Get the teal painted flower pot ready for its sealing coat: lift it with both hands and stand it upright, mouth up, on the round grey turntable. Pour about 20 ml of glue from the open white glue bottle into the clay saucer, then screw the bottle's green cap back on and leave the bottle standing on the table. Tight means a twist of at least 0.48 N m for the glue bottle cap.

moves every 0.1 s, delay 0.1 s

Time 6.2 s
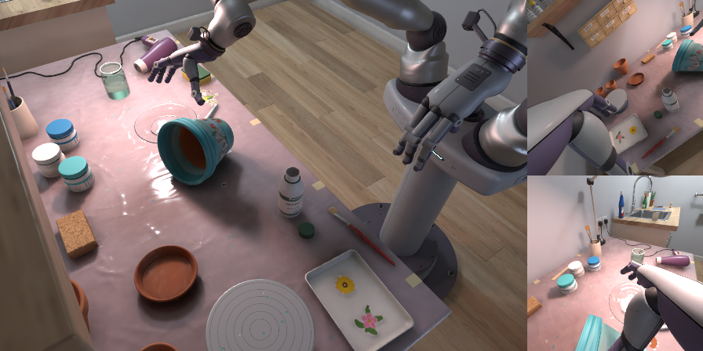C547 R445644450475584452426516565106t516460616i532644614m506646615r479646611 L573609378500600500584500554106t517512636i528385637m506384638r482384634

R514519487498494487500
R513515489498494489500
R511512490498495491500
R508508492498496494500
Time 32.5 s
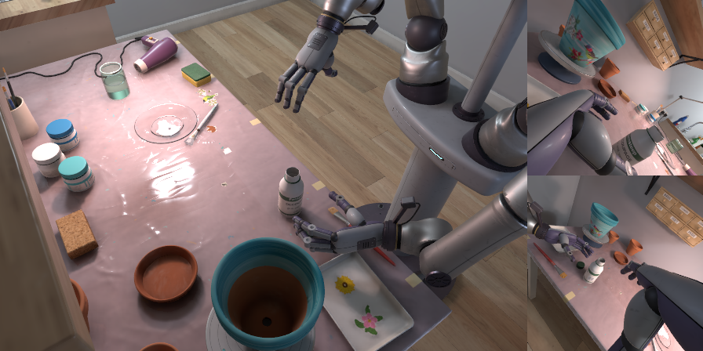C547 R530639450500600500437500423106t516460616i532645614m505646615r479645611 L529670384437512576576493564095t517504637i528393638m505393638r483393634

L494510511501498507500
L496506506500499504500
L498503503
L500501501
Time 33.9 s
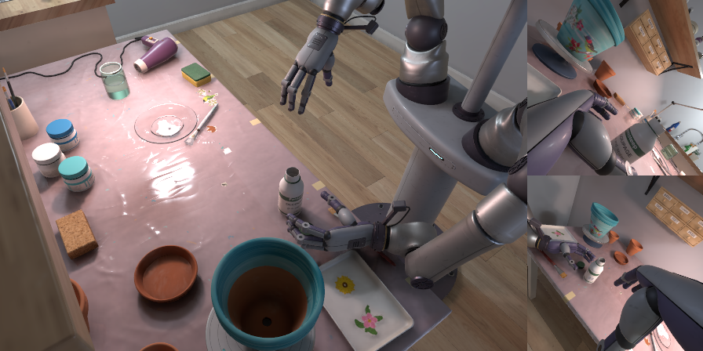C547 R530639450500600500437500423106t518484634i529616637m505624634r482623630 L526674388434506575575500566095t517504637i528393638m505393638r483393634

hold
L499500501
Rt499500500m500499500 L497500504
L494501507
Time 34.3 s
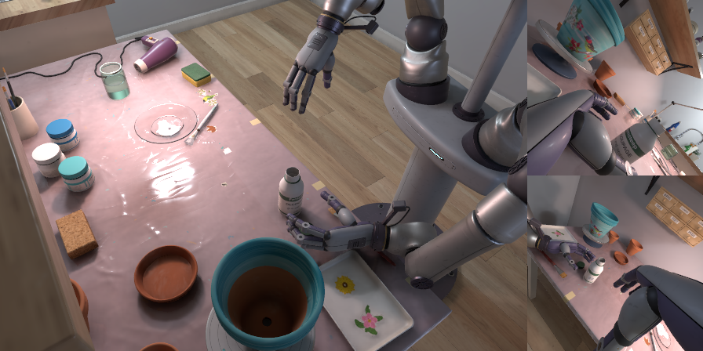C547 R530639450500600500437500423106t517488636i528615637m506616638r482616634 L526674388434506575575500566095t517504637i528393638m505393638r483393634

L491501511
L487501514
L484501518
L484501519t500495500i500504500m500505500r500504500
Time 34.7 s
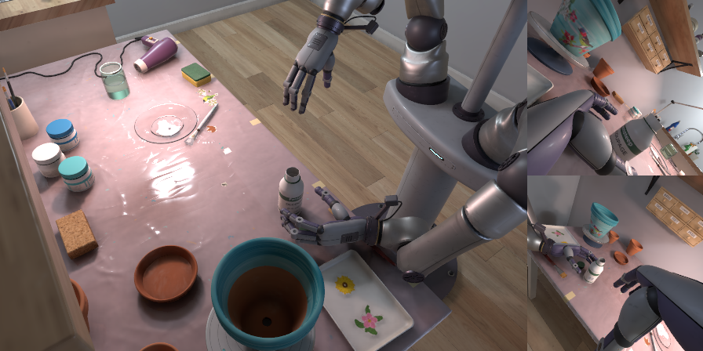C547 R530639450500600500437500423106t517487636i528615637m506616638r482616634 L522674392434506575575500566095t517504637i528393638m505393638r483393634

L486501517t500490500i499510500m500511500r501510500
L489501513t500488500i499511500m500512500r501511500
L492501509t500498500i500501500m500501500r500505500
L495500505t500487500i500506500m500504500r500504500
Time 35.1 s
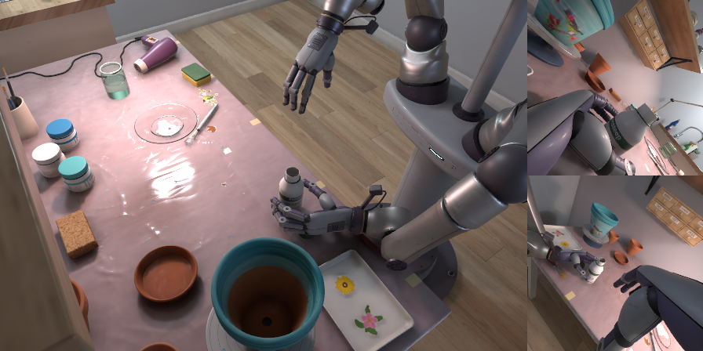C547 R530639450500600500437500423106t517487636i528615637m505616638r482616634 L516675400434506575575500566078t517496637i527401638m506402638r484401634

L498500502t500498500i500503500m500502500
Lt500490500i500506500m500505500
Lt500502500i500499500m500501500
Lt500497500i500504500m500505500r500505500
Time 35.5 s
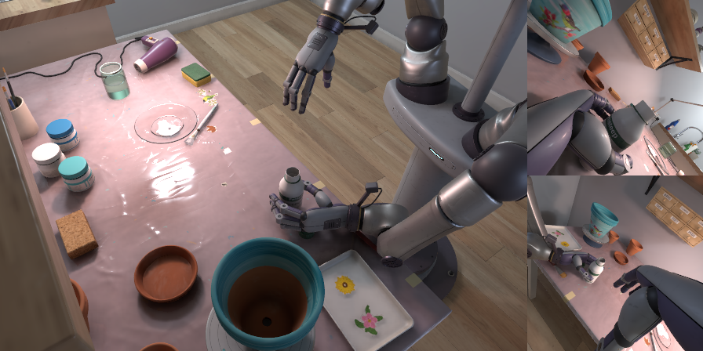C547 R530639450500600500437500423106t517487636i528615637m505616638r482616634 L515675401434506575575500566066t517488637i526406638m506405638r484404634

Lt500497500m500505500
Lt500497500i500503500m500505500
Lt500497500i500504500m500505500r500505500
Lt500497500i500504500m500505500r500505500
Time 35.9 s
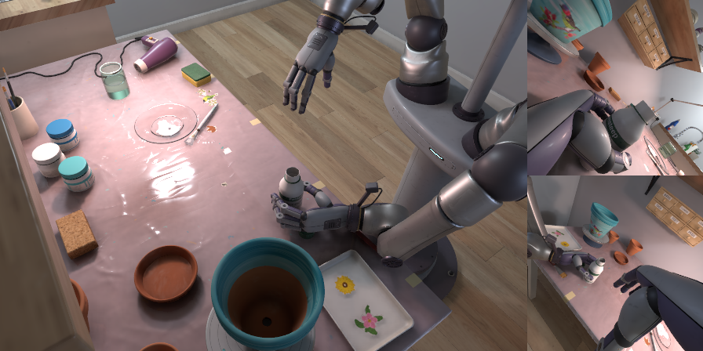C547 R530639450500600500437500423106t517487636i528615637m506616638r482616634 L515675401434506575575500566060t517486637i526409638m506410638r485409634

Li500505500m500505500r500505500
Lt500496500i500505500m500505500r500505500
Li499506500m500505500r500505500
Lt500496500i499506500m500505500r500506500
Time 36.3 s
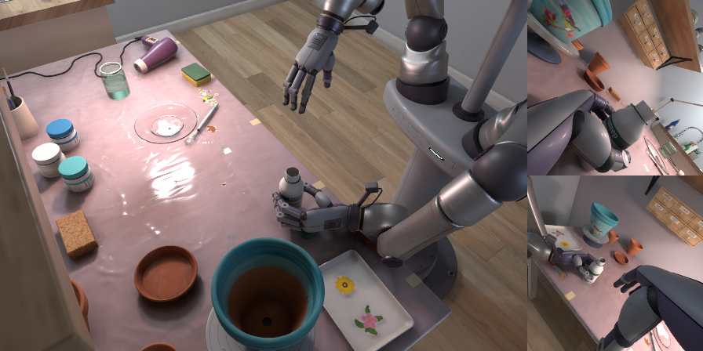C547 R530639450500600500437500423106t517487636i528615637m505616638r482616634 L515675401434506575575500566051t517483637i526415638m505416638r485415634

Lt500501500i499506500m500502500r500501500
Li499507500m500499500
Lt500495499i500504499m500502499r500502499
Lt501480497i499509498m500506499r500504499
Lt502467492i499515495m500510497r500505499
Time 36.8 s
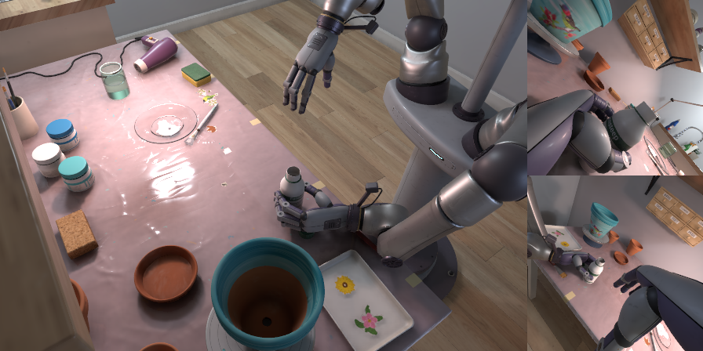C547 R530639450500600500437500423106t517487636i528615637m506616638r482616634 L515675401434506575575500566049t517484637i525421639m505418638r485417634

Lt503463490i498519495m500510497r500505499
hold
Lt502465490i498520495m500511497r500505499
hold
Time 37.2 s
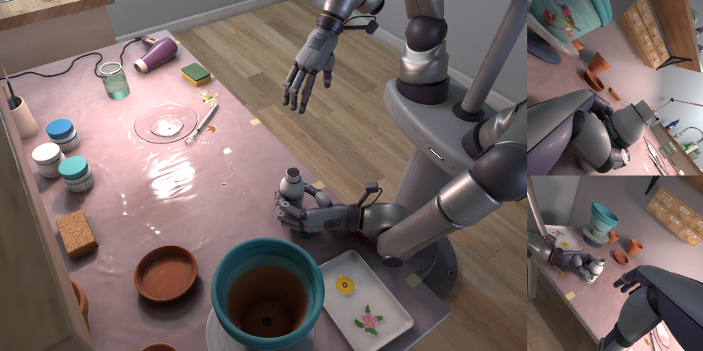C547 R530639450500600500437500423106t517487636i528615637m506616638r482616634 L515675401434506575575500566043t517480637i525421638m505420637r485419634

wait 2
L500496500
L499492500
L495488498502499500500
L490487495504498500500
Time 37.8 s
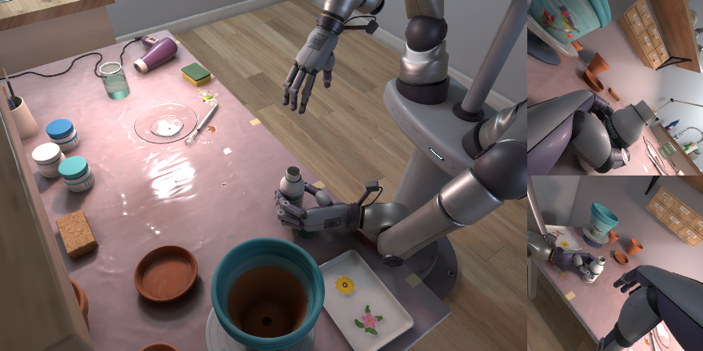C547 R530639450500600500437500423106t517487636i528615637m506616638r482616634 L514673401434506575575500566043t517480637i525422638m505421638r486419634

L482486491507496499500
L475488487509495498500
L468492484512493497500
L463497482514491497500
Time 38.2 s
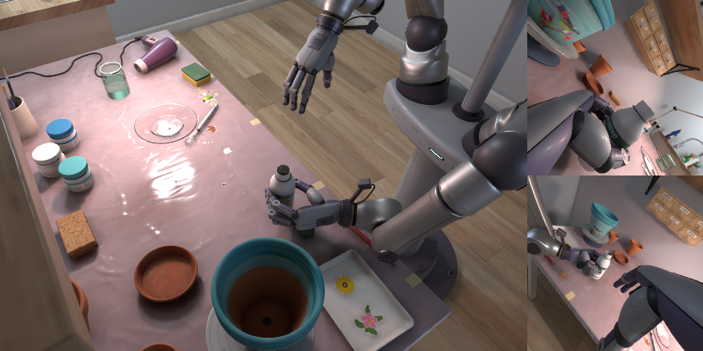C547 R530639450500600500437500423106t517487636i528615637m506616638r482616634 L507667397430499572572492569043t517480637i525422638m506421638r485419634

L460498481515491497500
L459499480515491496500
L459498481515490496500t503464489i498522494m500512496
L460499481515490496500
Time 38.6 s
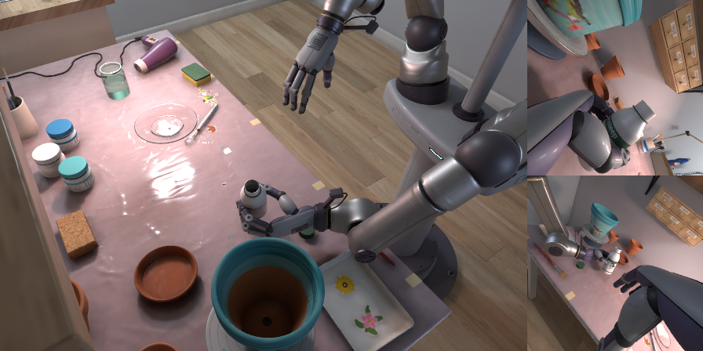C547 R530639450500600500437500423106t517487636i528615637m505616638r482616634 L490666388422488561562473574043t517480637i525422638m506421638r485419634

L460498481515491496500
L460498481515491496500
L464499483515491496500
L468499486515492497500
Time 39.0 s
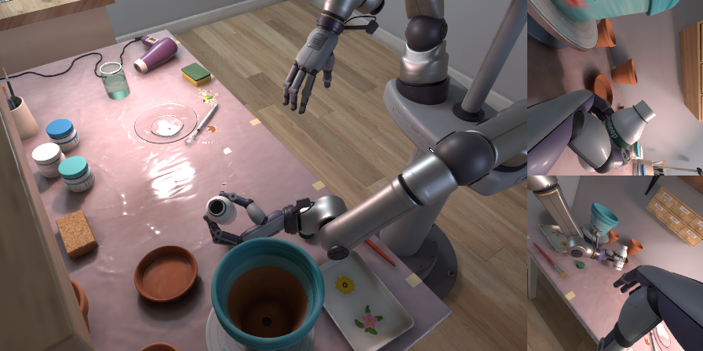C547 R530639450500600500437500423106t517487636i528615637m505616638r482616634 L472664379414479547551453572042t517480637i525422638m506421638r485419634

L475498490515495498500
L482499493515496498500
L488499496515498498500
L491499500515499499500
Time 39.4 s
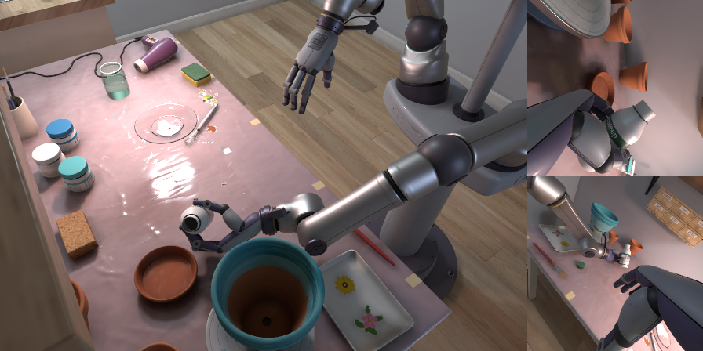C547 R530639450500600500437500423106t517487636i528615637m506616638r482616634 L461664374410473534544436563042t517480637i525422638m505421638r485419634

L493499500515499499500
L493498501515500499500
L493497500515500500500
L493497500514500500500
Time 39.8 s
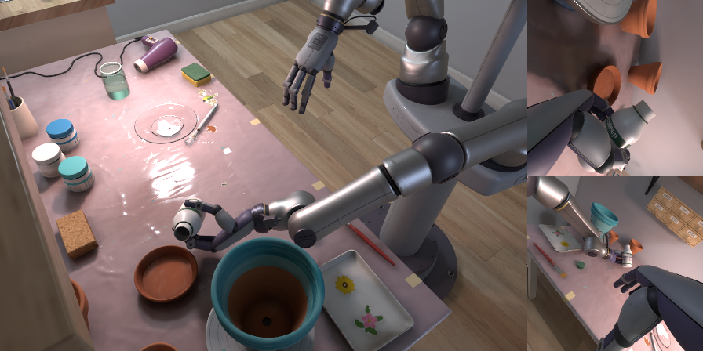C547 R530639450500600500437500423106t517487636i528615637m505616638r482616634 L457663374410466527543423547042t517480637i525421638m505421638r485419634

L494497499513499499500
L495497499511499499500
L496498500508500500500
L497499500505500500500
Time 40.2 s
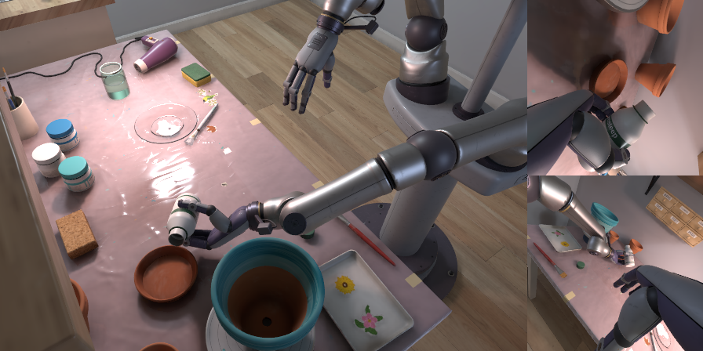C547 R530639450500600500437500423106t517487636i528615637m506616638r482616634 L455661373410462520543415532042t517480637i525421638m505421638r485419634

hold
hold
hold
hold
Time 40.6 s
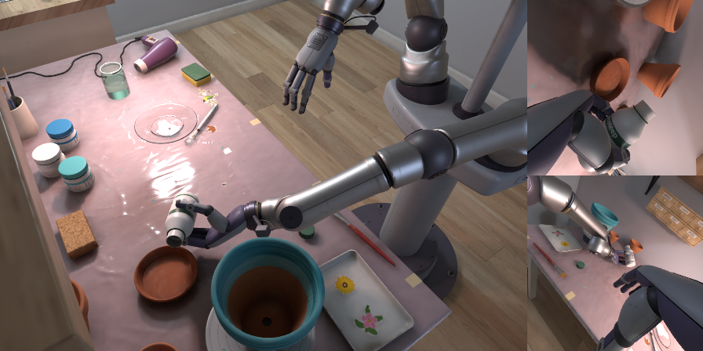C547 R530639450500600500437500423106t517487636i528615637m506616638r482616634 L454661373410461518543414528042t517480637i525421638m506421638r485419634

hold
hold
hold
hold
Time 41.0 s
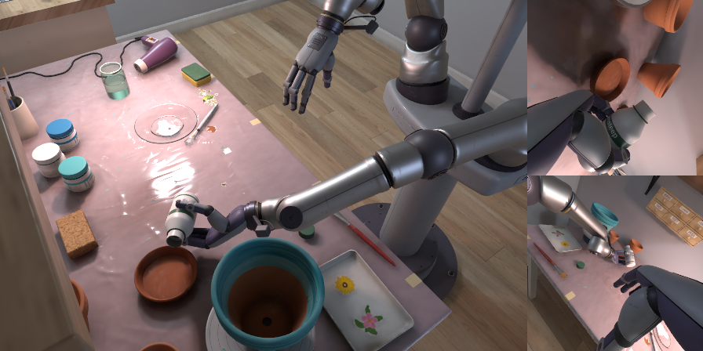C547 R530639450500600500437500423106t517487636i528615637m505616638r482616634 L454661373410461518543414528042t517480637i525421638m506421638r485419634

hold
L498499500502500500500
L496498501504500500500
L494498503506500500500
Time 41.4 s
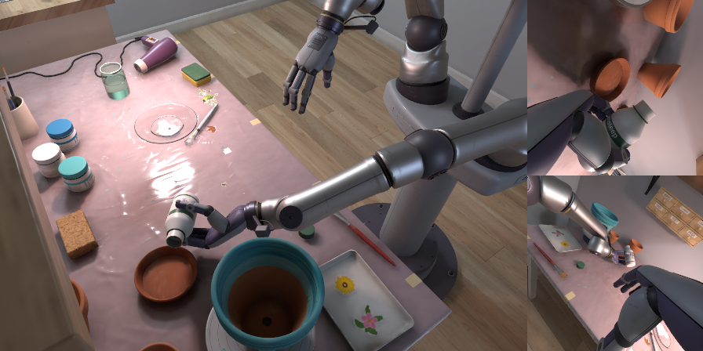C547 R530639450500600500437500423106t517487636i528615637m506616638r482616634 L454661373410461518543414527042t517480637i525421638m505421638r485419634

L492497503508500500500
L491497503509500500500
L491496502509500500500
L492496502509499499500
